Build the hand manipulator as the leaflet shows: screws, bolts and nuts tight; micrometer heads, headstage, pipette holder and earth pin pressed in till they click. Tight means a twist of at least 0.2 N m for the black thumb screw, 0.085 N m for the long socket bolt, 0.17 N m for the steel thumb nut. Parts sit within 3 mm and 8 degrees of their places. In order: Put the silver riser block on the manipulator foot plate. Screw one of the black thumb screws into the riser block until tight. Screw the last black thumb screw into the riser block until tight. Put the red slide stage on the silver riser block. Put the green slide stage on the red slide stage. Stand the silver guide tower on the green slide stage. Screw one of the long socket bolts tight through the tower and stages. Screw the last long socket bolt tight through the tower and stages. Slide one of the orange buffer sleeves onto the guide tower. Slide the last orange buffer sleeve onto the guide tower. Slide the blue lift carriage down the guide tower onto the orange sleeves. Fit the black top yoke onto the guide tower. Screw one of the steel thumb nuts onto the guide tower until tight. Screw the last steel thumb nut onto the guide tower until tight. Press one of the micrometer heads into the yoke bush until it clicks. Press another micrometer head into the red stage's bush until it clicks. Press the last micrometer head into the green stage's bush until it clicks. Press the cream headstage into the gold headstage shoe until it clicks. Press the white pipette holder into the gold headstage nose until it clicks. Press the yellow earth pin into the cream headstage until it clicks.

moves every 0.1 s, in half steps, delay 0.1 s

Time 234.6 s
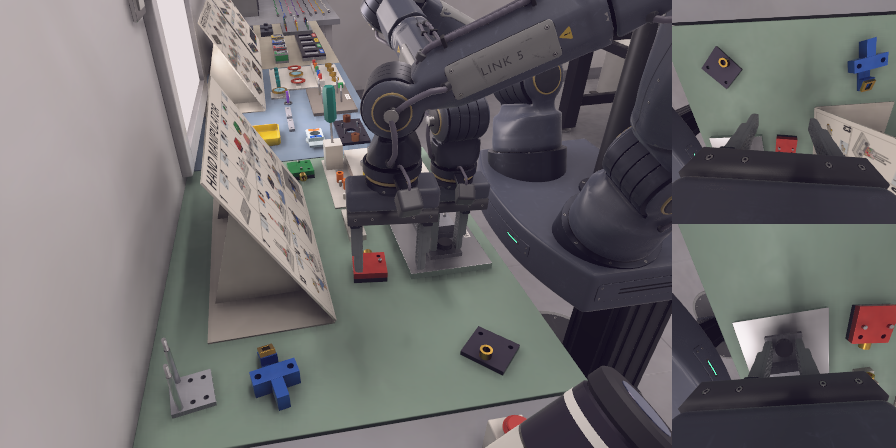C534 R541626424499600500401499489032e525542496 L513604385500600500400500499072e583511373

R502498501500498500500
R504498502500500500468
hold
hold
hold
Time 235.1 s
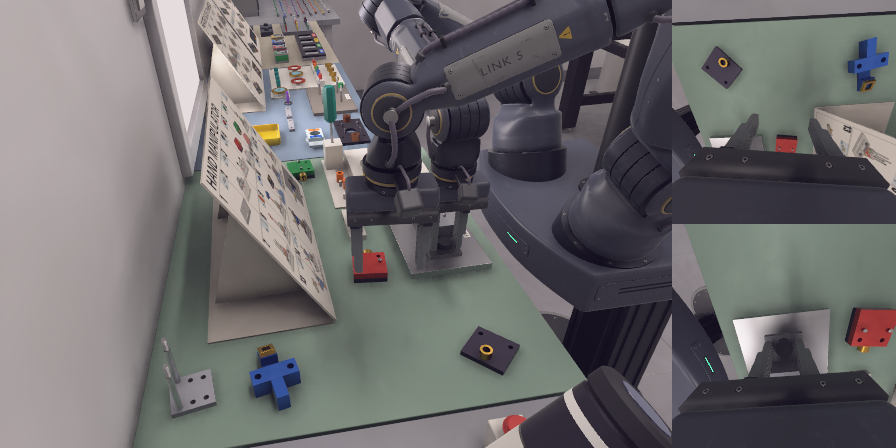C534 R542626424499600500401499488026e525542496 L513604385500600500400500499072e583511373

hold
hold
R502498501500504500500
R502498501500540500500e504498497
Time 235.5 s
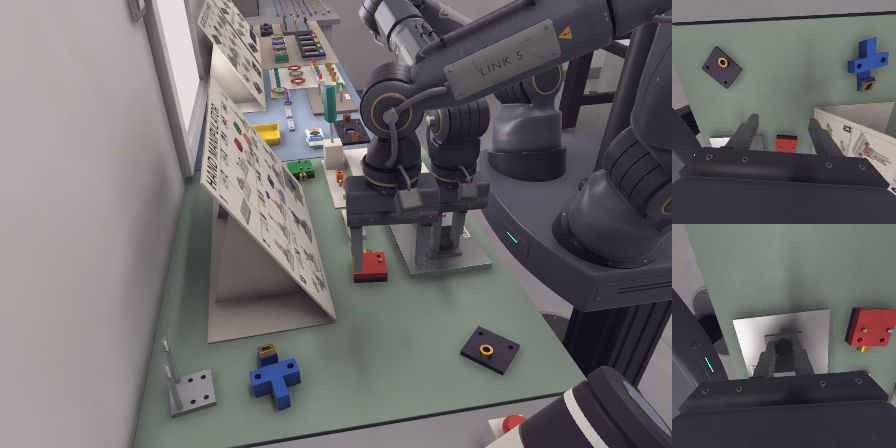C534 R542626424499600500400499493023e525542496 L513604385500600500400500499072e583511373

R502498501500580500500
R502498501498600499500
R502498501498604499500
R500498500500606500500
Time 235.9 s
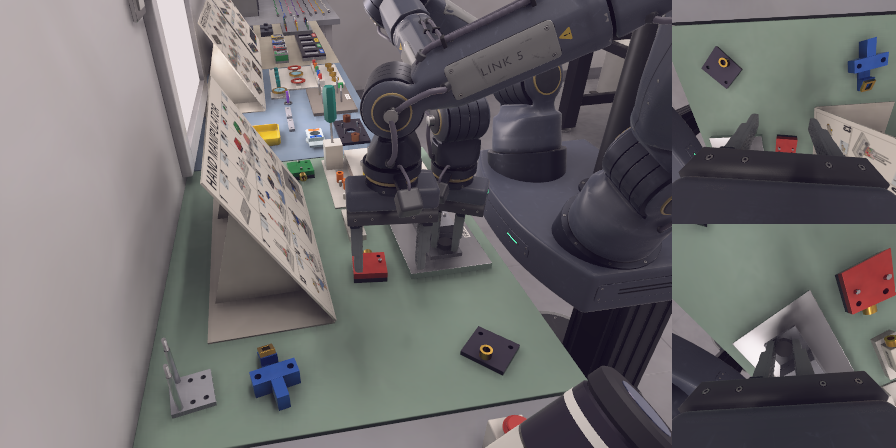C534 R542626424499600500422499562023e528537495 L513604385500600500400500499072e583511373

R500498500500606500500
R499498502498606499500e519476493
R499498502497606501500
R499498502499604502500
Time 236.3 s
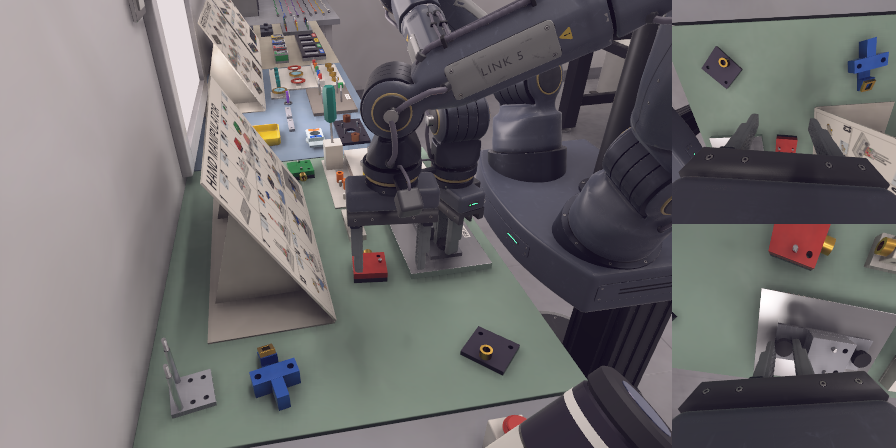C534 R542626424500600500479500598023e533531492 L513604385500600500400500499072e583511373

R499498502500606500500
R498498504500606500500
R498498504499604502500
R498498504499606502500e523478489
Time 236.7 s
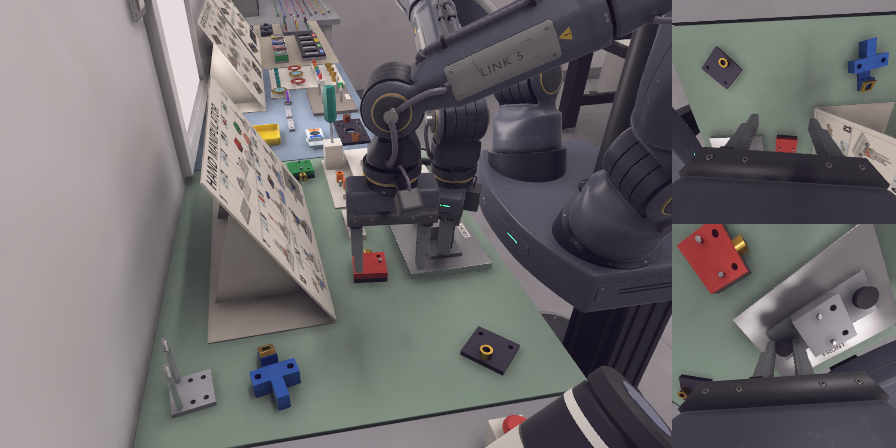C534 R542626423500600500562500578023e539525489 L513604385500600500400500499072e583511373

R500498504500606500500
R499498506500604500500
R499498506500606500500
R499498506500606500500
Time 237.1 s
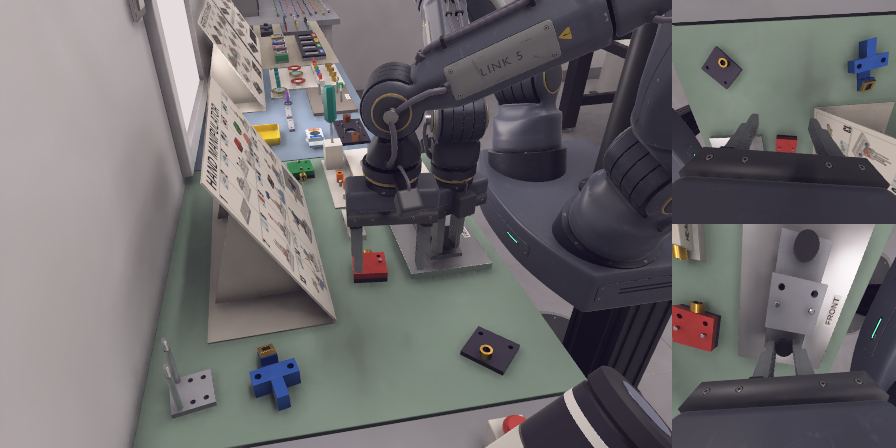C534 R542626423500600499597500522023e544521486 L513604385500600500400500499072e583511373

R501498507500608500500
R501498507502608501500
R502498505502606501500
R504498506502604501500
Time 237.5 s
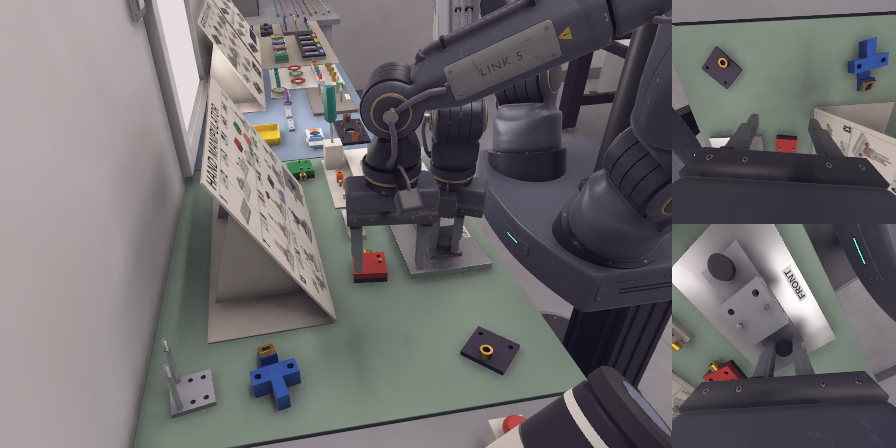C534 R541626423499600499579500438023e552517482 L513604385500600500400500499072e583511373

R504498506500604500500
R504498506500606500500
R504498506500608500500
R505498504500608500500
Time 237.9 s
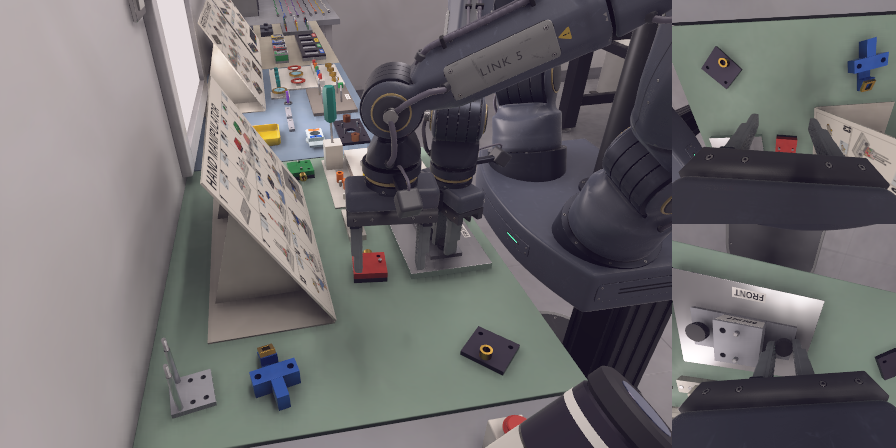C534 R541627423499600500512500401023e560514478 L513604385500600500400500499072e583511373

R505498504500604500500
R505498504498606499500e530496483
R505498503498600499500
R504498502498568499500
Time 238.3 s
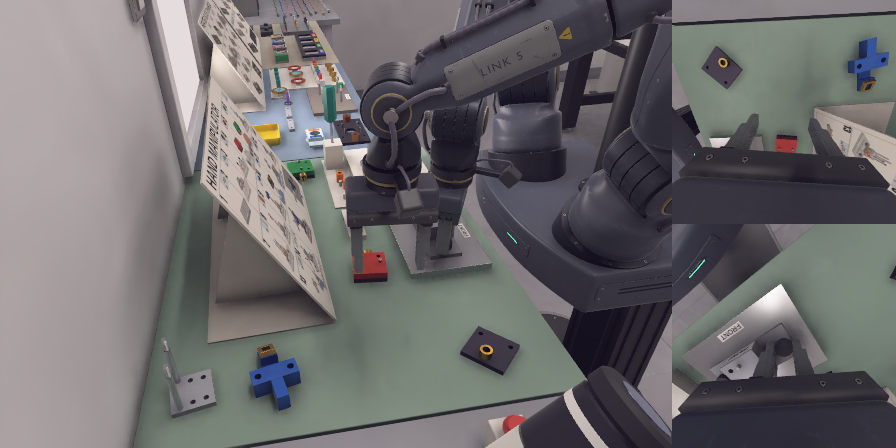C534 R541627424499600500448500414023e567513474 L513604385500600500400500499072e583511373

R504498502498528499500
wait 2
R504498502500498500510
R504498502500498500508
hold
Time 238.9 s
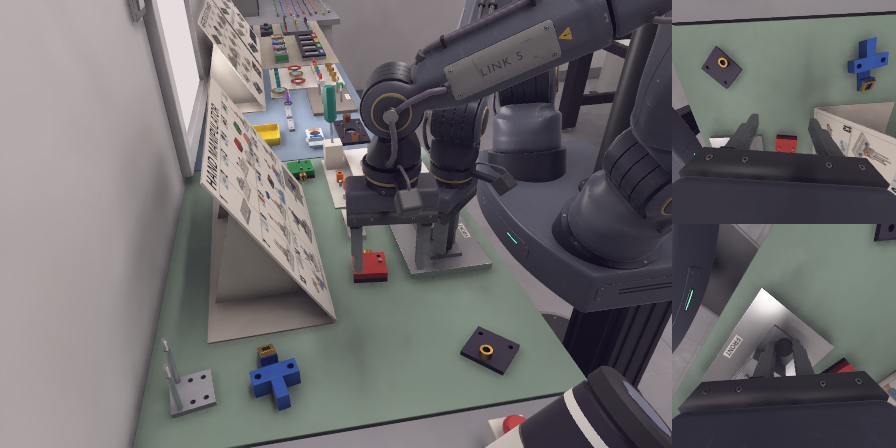C534 R541627424499600500438500421023e568512473 L513604385500600500400500499072e583511373

hold
hold
hold
R501498503500480500500
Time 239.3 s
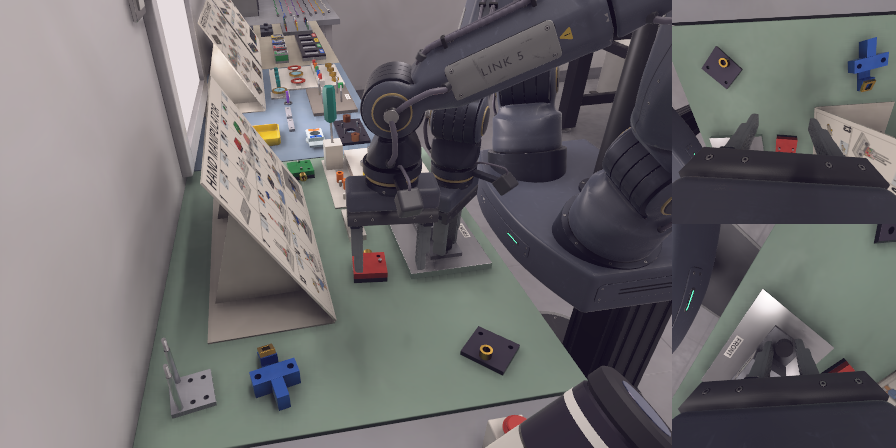C534 R542626424499600500440500420031e568512473 L513604385500600500400500499072e583511373

R501498503500440500500
R501498503500408500500
R501500503500396500500
R502500501500394500500
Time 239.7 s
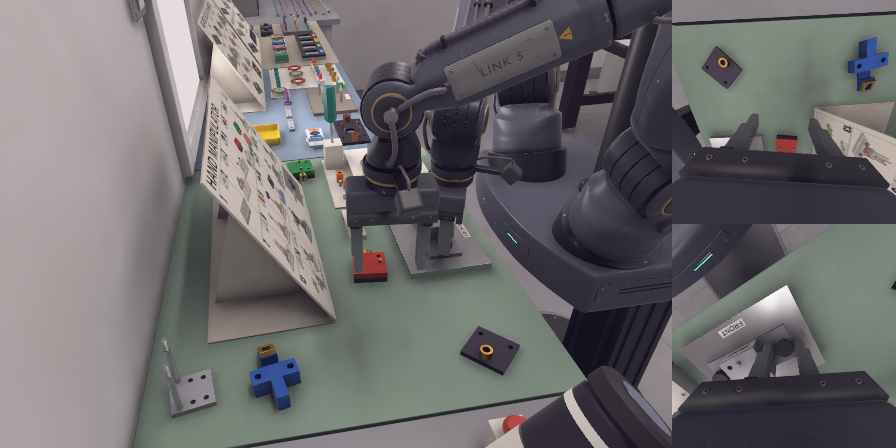C534 R542626424499600500502500400031e562513477 L513604385500600500400500499072e583511373

R502500501500394500500
R501498503500396500500
R501498503502394501500
R502500501502396501500
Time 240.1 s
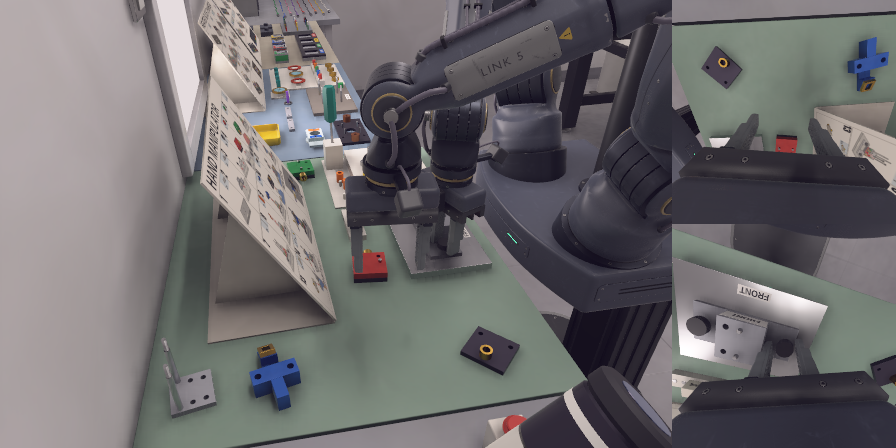C534 R542626424499600500565500424031e555516481 L513604385500600500400500499072e583511373

R502500501500396500500
R501498503500394500500
R501498503500396500500
R502500501502394501500
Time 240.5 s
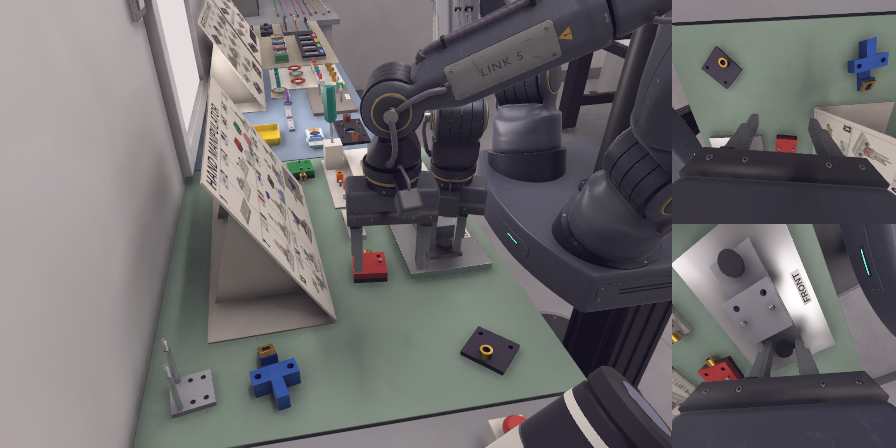C534 R542626424500600500600500492031e548519485 L513604385500600500400500499072e583511373

R502500501502396501500e463524518
R502498501500394500500
R501498503500396500500
R501500503500392500500
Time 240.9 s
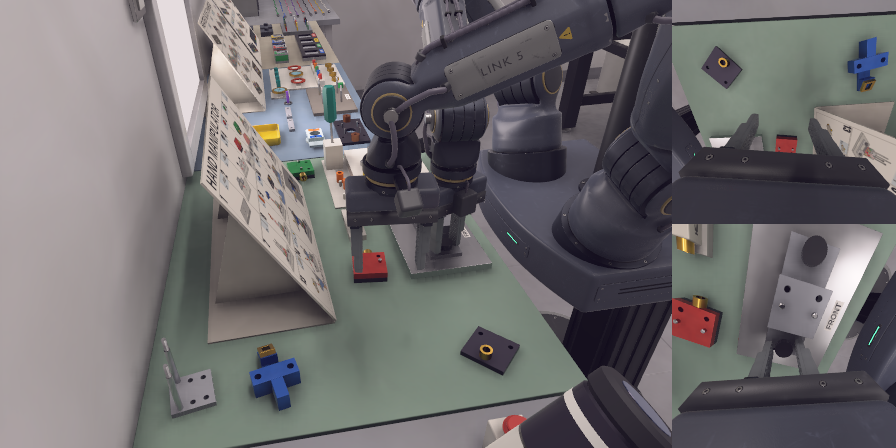C534 R542626424499600500576500565031e540524489 L513604385500600500400500499072e583511373

R502500501500396500500
R502500501500394500500
R502498501500396500500
R503498504502394501500
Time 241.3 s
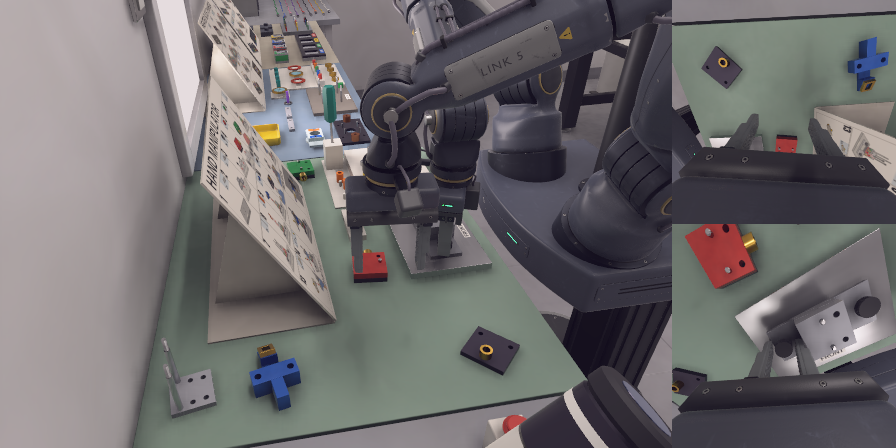C534 R542626424500600500508500600031e535529492 L513604385500600500400500499072e583511373

R501498503502396501500
R502500501500394500500
R502500501500394500500e472534513
R501500503500396500500
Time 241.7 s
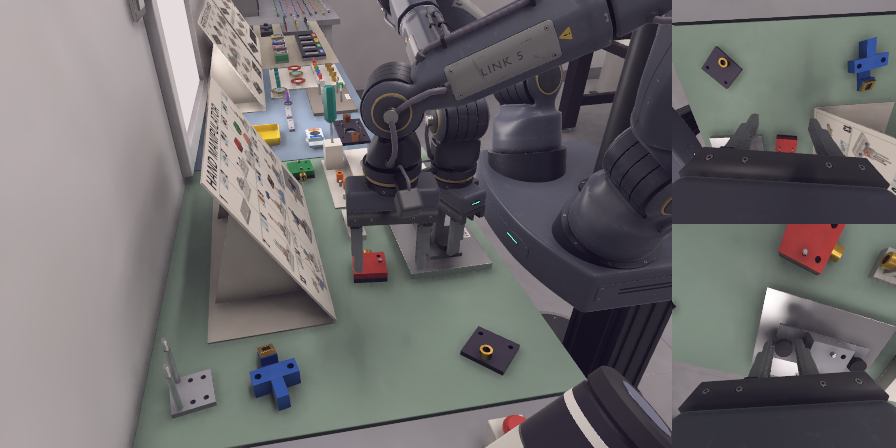C534 R542626424499600500429499570031e529535494 L513604385500600500400500499072e583511373

R501500503500394500500
R502498501500404500500
R502498501500430500500
R502500501500446500500
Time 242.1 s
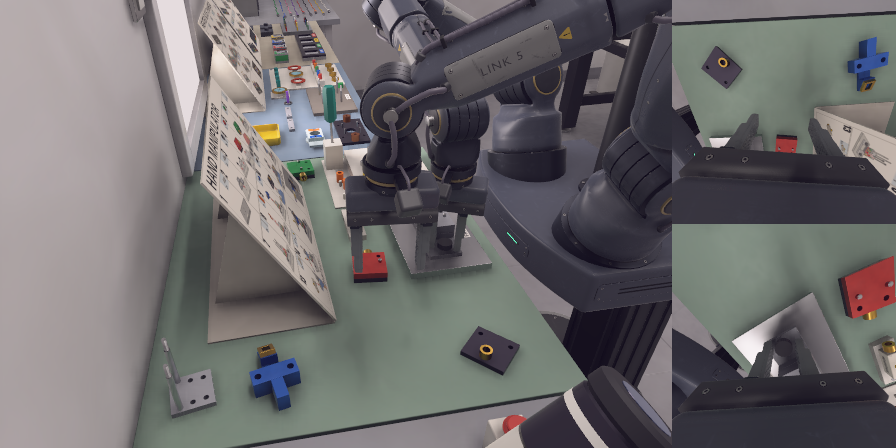C534 R542626424499600500401499515031e526541495 L513604385500600500400500499072e583511373

R502500501500452500500
R501498503500462500500
R501498503500480500500
hold
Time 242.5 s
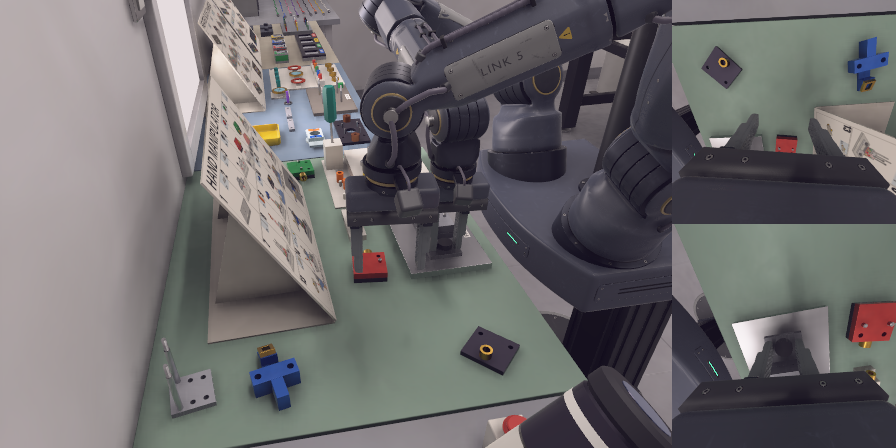C534 R542626424499600500400499493031e525542496 L513604385500600500400500499072e583511373

hold
R502500501500502500469
hold
R502498501
hold
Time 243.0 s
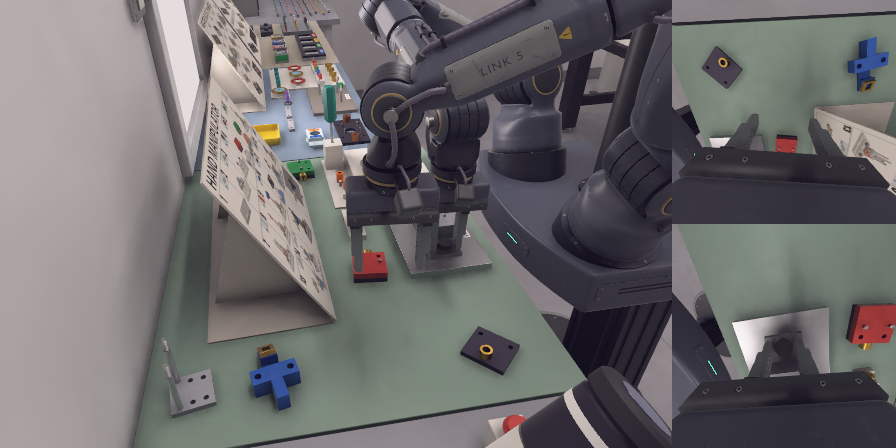C534 R542626424500600500400500493031e525542496 L513604385500600500400500499072e583511373

hold
hold
R502498501499520502500
R502498501499560502500e505490498
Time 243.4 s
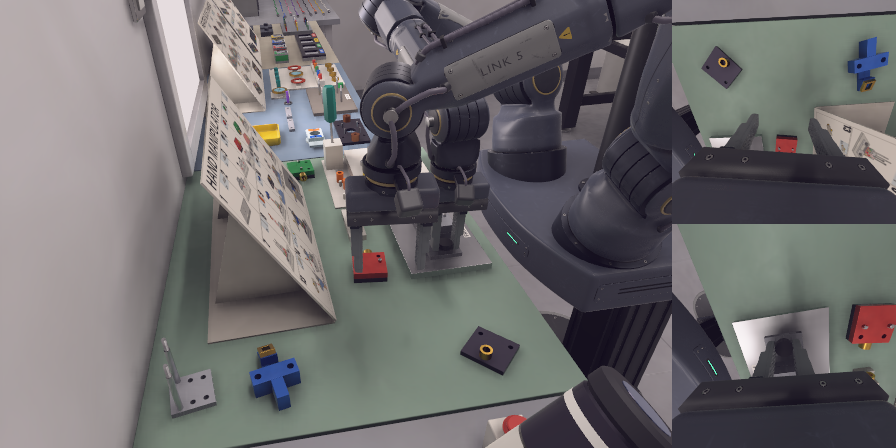C534 R542626424499600500400499499024e525542495 L513604385500600500400500499072e583511373

R502498501500592500500
R502498501498604499500
R501498503497606501500
R501498503499608502500
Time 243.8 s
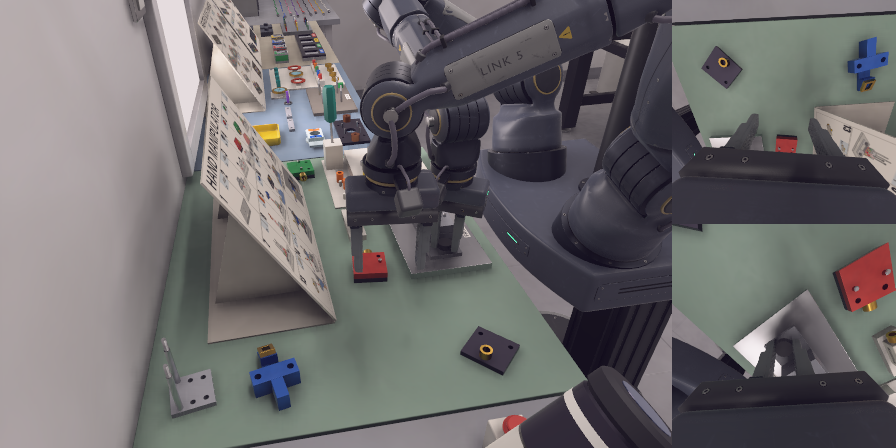C534 R542626424499600500424500565024e528537494 L513604385500600500400500499072e583511373

R501498503500606500500
R501498503500606500500
R501498503500606500500
R501498503500606500500e521478492
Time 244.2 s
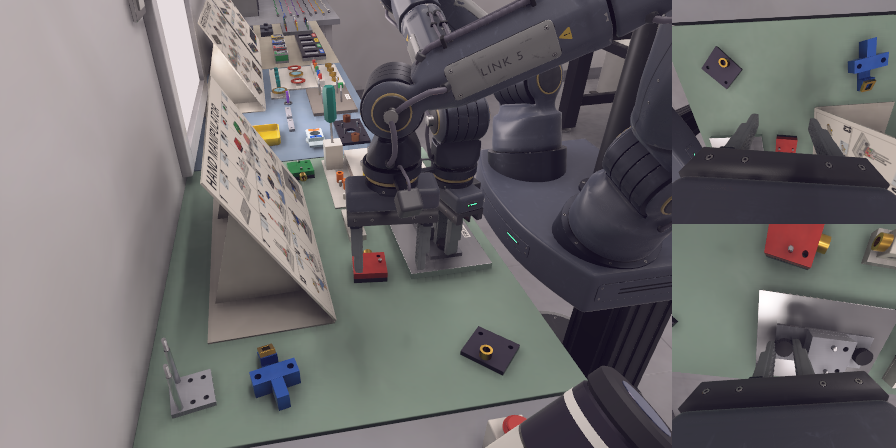C534 R542626423500600500492500600024e534530492 L513604385500600500400500499072e583511373

R501498503500608500500
R500498504499606502500
R500498504499606502500
R500498504499604502500
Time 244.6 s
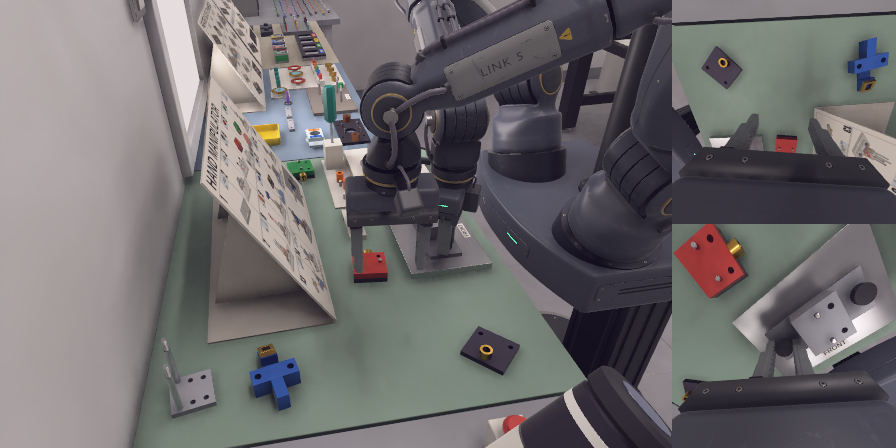C534 R542626423500600500565500576024e539525489 L513604385500600500400500499072e583511373

R500498504499606502500
R500498504500606500500
R500498504500606500500
R502498505499606502500
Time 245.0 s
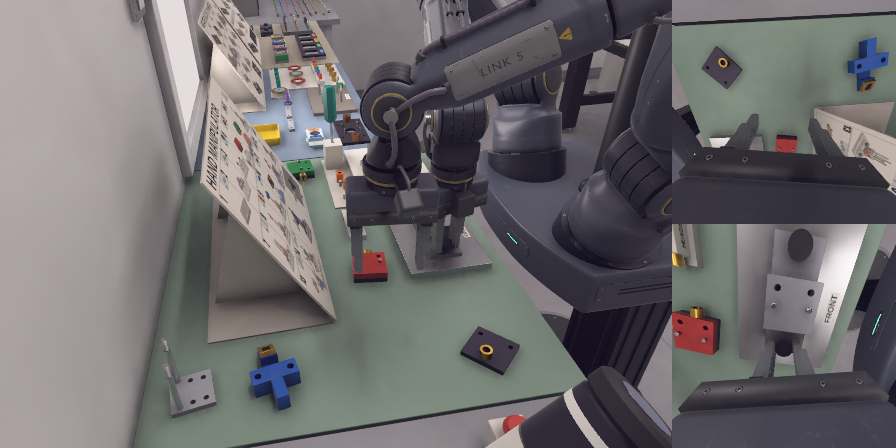C534 R542627423500600500598500518024e546520486 L513604385500600500400500499072e583511373

R502498505499608502500
R502498505500606500500e527484484
R502498505500606500500
R502498505500608500500
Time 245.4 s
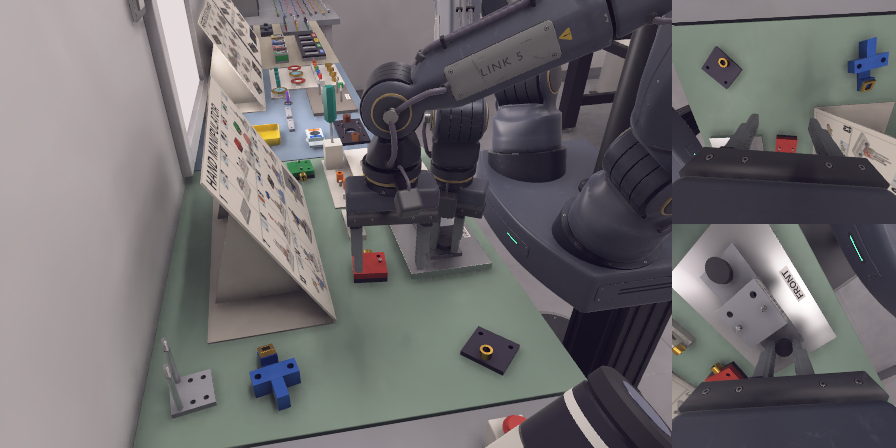C534 R542627423499600500582500443024e552517482 L513604385500600500400500499072e583511373

R502498505500608500500
R503498504500604500500
R503498504500604500500
R503498504498606499500
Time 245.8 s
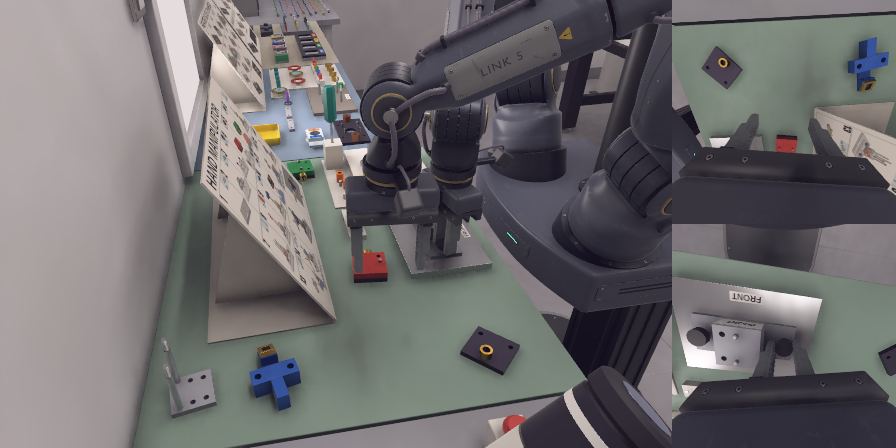C534 R541627423499600500518500402024e560514477 L513604385500600500400500499072e583511373

R503498504498608499500
R503496504500606500500
R503496504499586502500
R503496504499546502500
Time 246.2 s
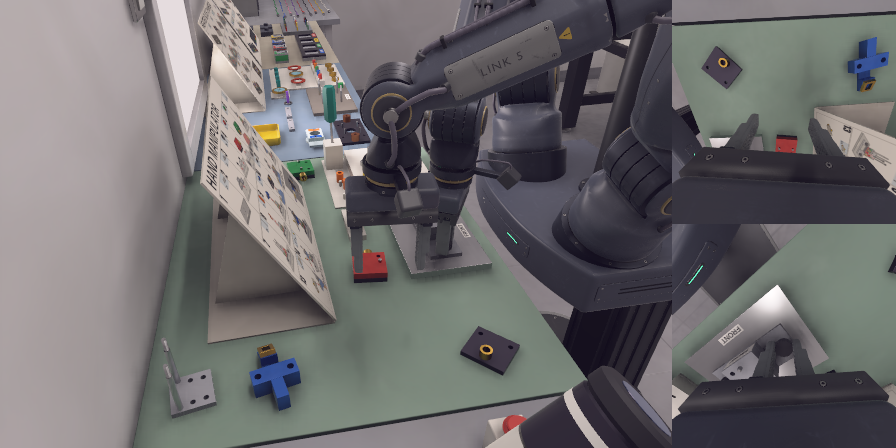C534 R541627424500600500444500417024e568512473 L513604385500600500400500499072e583511373

hold
hold
R504496502500498500510
R504496502500498500508
hold
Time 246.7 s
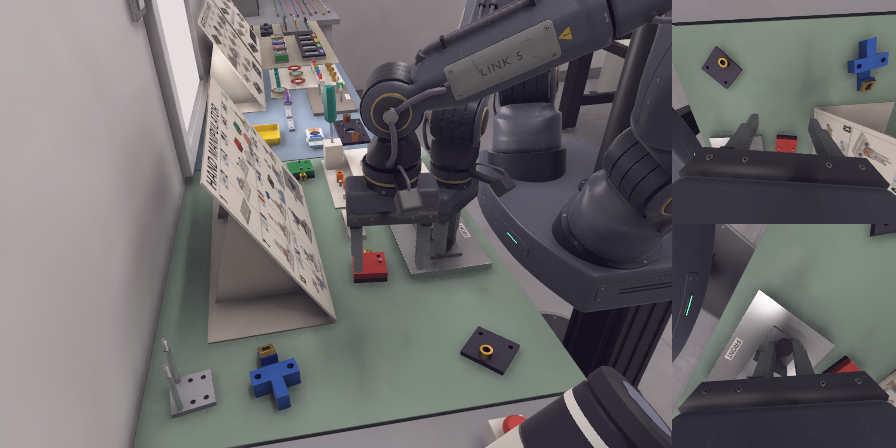C534 R541627424499600500434500425024e568512472 L513604385500600500400500499072e583511373

hold
R501498503
hold
R501500503500496500500
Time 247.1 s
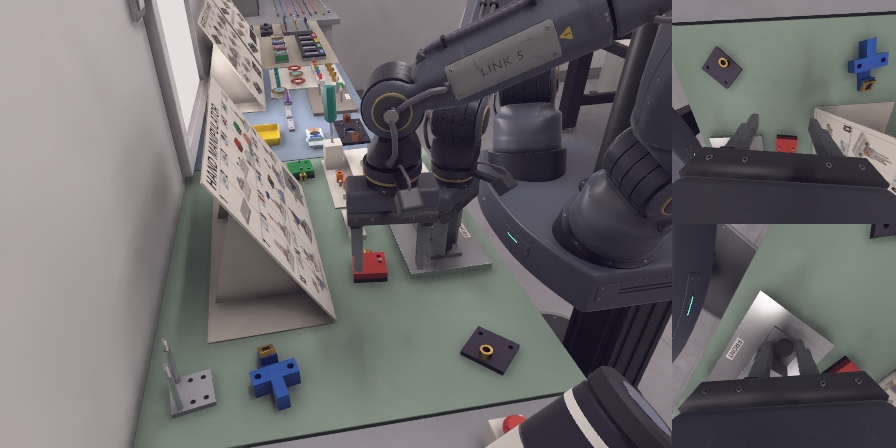C534 R542626424499600500435500424032e568512472 L513604385500600500400500499072e583511373

R502498501500460500500
R502498501500418500500
R501498503500398500500e458508527
R501500503500396500500
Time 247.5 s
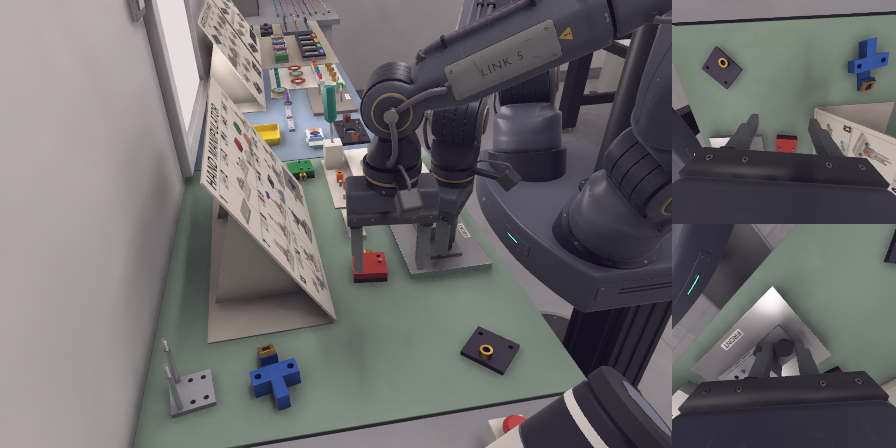C534 R542626424499600500469500405032e563513476 L513604385500600500400500499072e583511373

R502500501500394500500
R502498501500394500500
R501498503500390500500
R501500503500394500500
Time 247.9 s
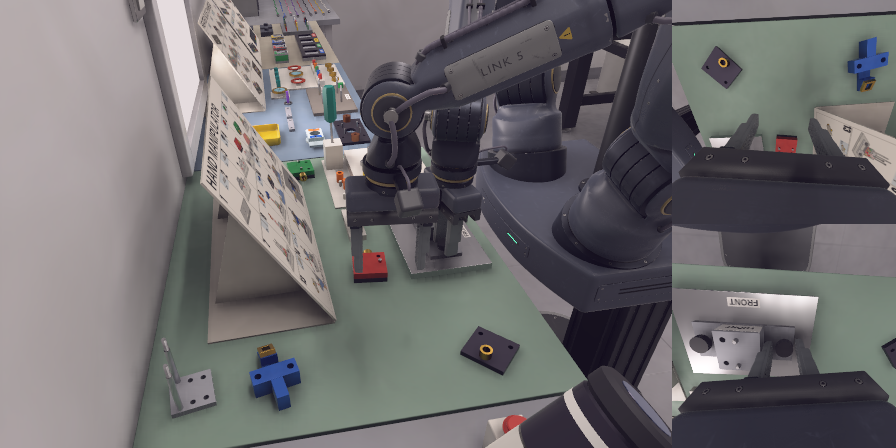C534 R542626424499600500546500411032e555515481 L513604385500600500400500499072e583511373

R502500501500394500500
R502498501500396500500
R502498501502394501500
R501500503502394501500
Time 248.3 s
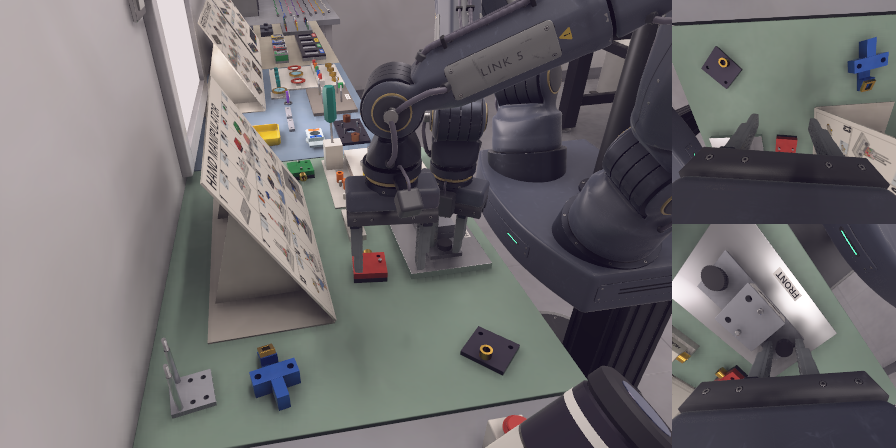C534 R542626424500600500595500470032e548519485 L513604385500600500400500499072e583511373

R501500503500392500500
R501498503500392500500
R502498501500392500500e463526518
R502500501500394500500
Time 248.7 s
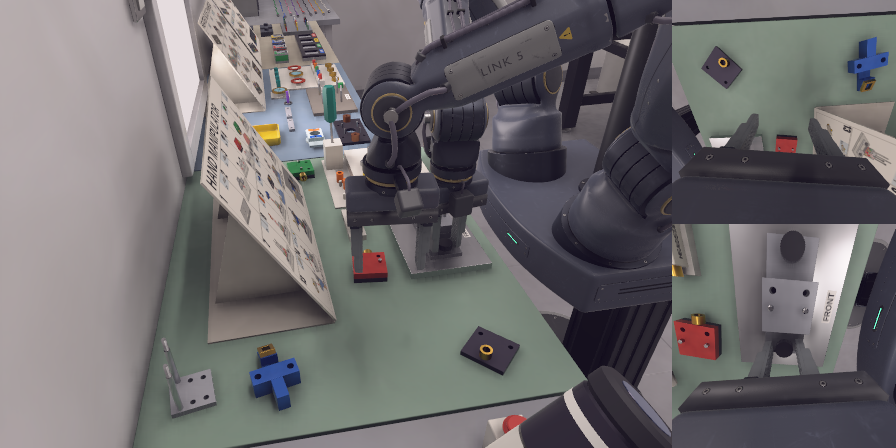C534 R542626424500600500583500556032e541523488 L513604385500600500400500499072e583511373

R501500503500392500500
R503500504500392500500
R502498501500394500500
R502498501500392500500
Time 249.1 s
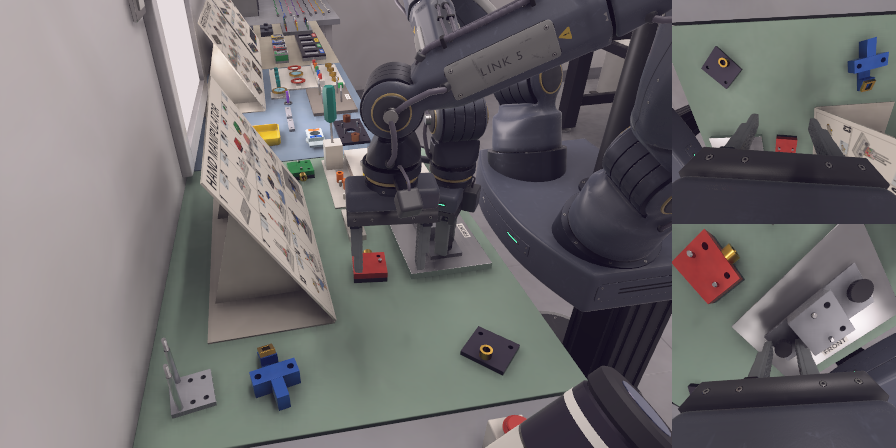C534 R542626424500600500528500596032e535529491 L513604385500600500400500499072e583511373

R502500501500392500500
R501500503499394502500
R501500503499394502500e474534512
R502498501500390500500
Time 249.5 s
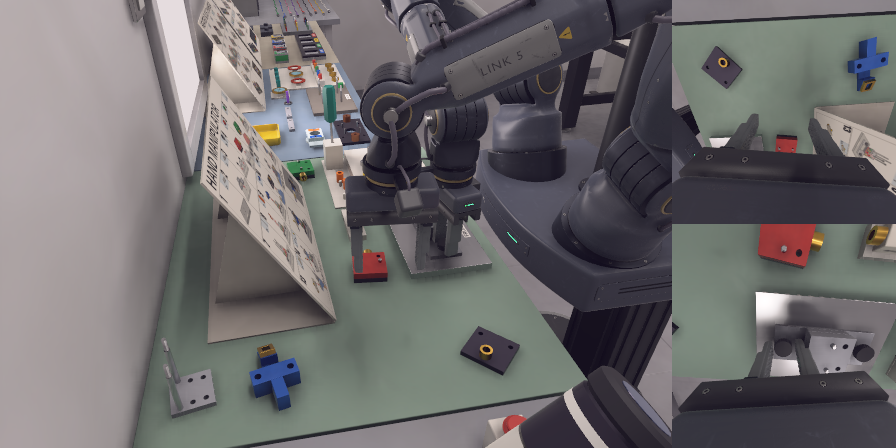C534 R542626424499600500442500582032e530535494 L513604385500600500400500499072e583511373

R502498501502394501500
R502498501502398501500
R501500503500416500500
R501500503500440500500
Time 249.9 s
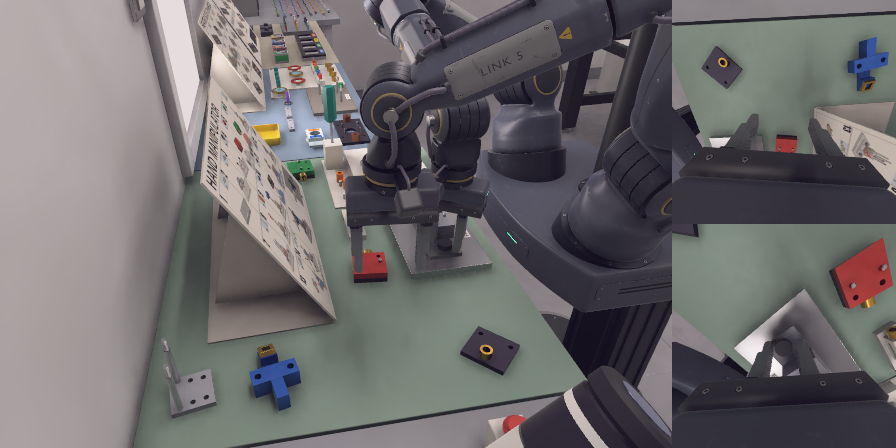C534 R542626424499600500404499528032e526541495 L513604385500600500400500499072e583511373

R502498501500450500500
R502498501500456500500
R502500501500472500500
hold
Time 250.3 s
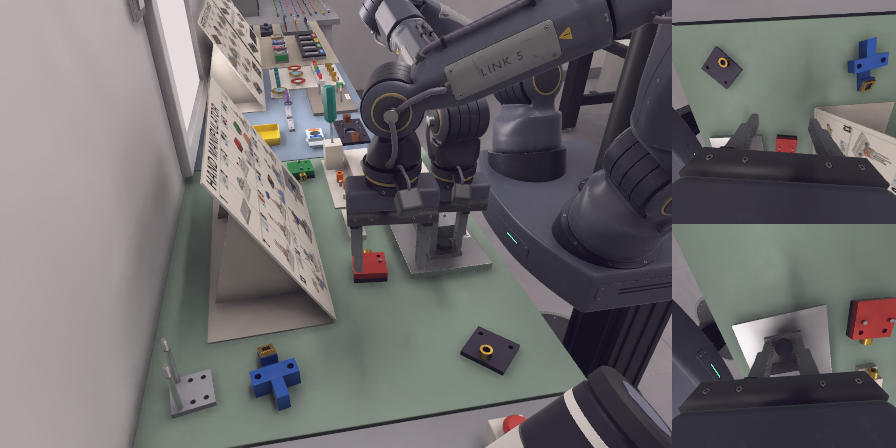C534 R542626424499600500400499493032e525543496 L513604385500600500400500499072e583511373

hold
R501498503500500500468
hold
hold
hold
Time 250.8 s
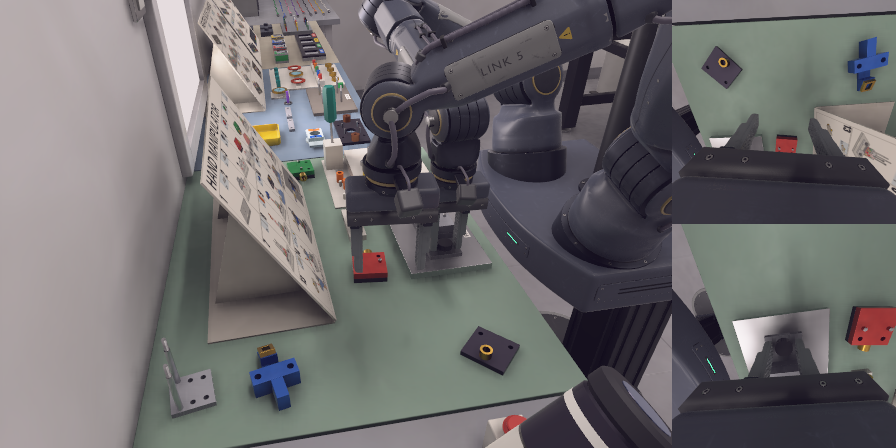C534 R542626424499600500400499491024e525543496 L513604385500600500400500499072e583511373

hold
hold
R502498501500506500500e497506501
R502498501500540500500e503496499
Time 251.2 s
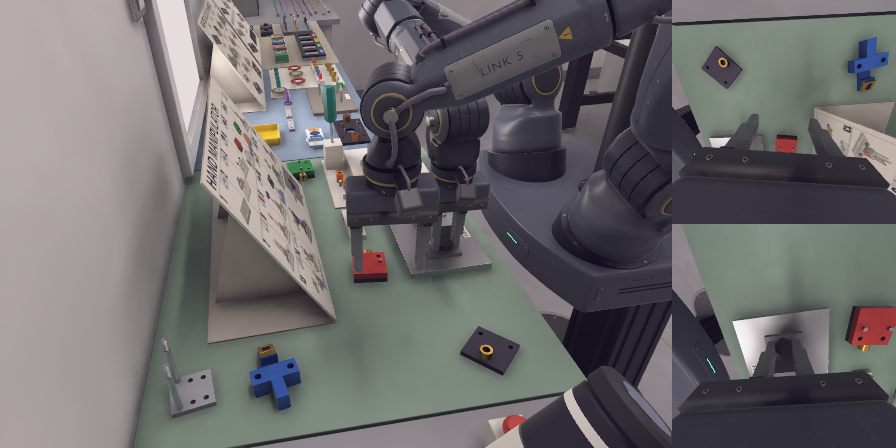C534 R542626424499600500400499491023e524543496 L513604385500600500400500499072e583511373

R502498501500580500500
R502498501499600502500
R502498501497604501500
R502498501497606501500e516476494
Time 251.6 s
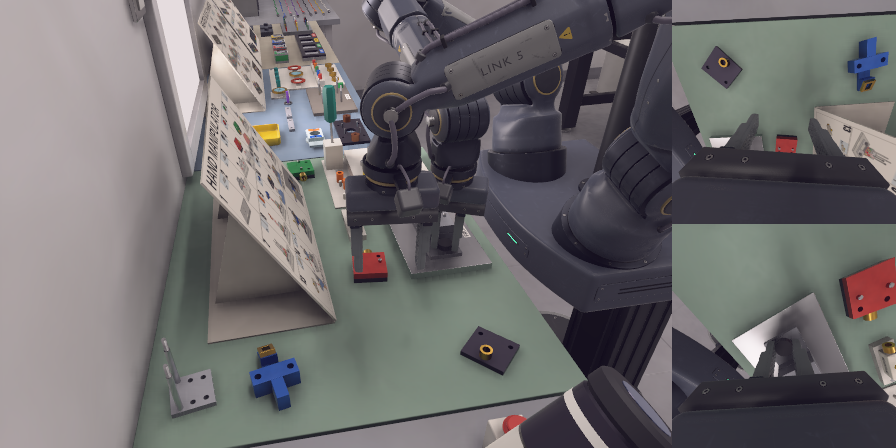C534 R542626424499600500412499548023e528538494 L513604385500600500400500499072e583511373

R499498502500606500500
R499498502500606500500
R499498502499606502500
R499498502499604502500
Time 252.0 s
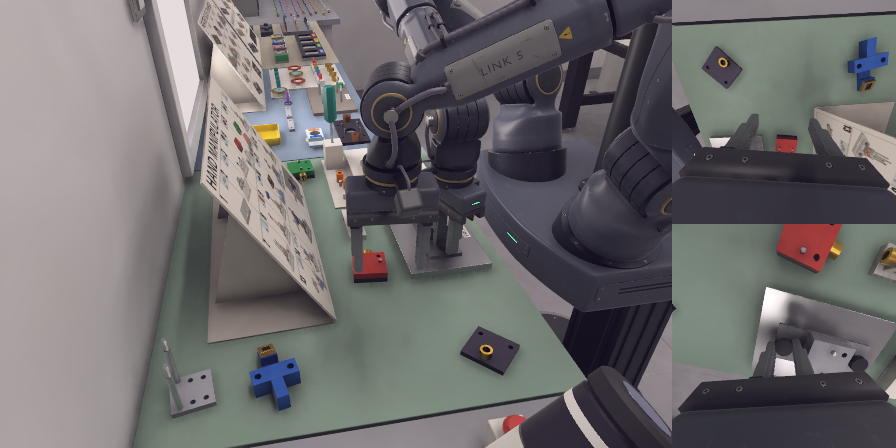C534 R542626424500600500480500598023e532532492 L513604385500600500400500499072e583511373

R499498502499606502500
R498498504499608502500
R500498504499606502500
R500498504499604502500
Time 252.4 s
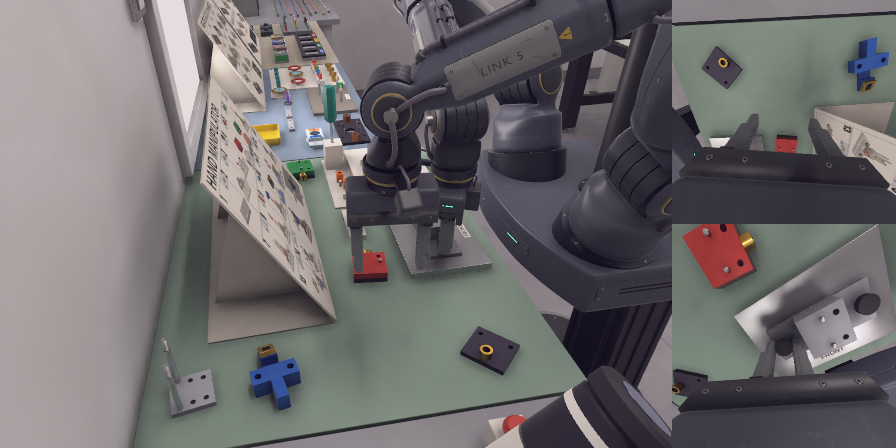C534 R542626423500600500556500583023e538526490 L513604385500600500400500499072e583511373

R500498504499606502500e525480490
R500498504499608502500
R500498504500606500500
R500498504500608500500
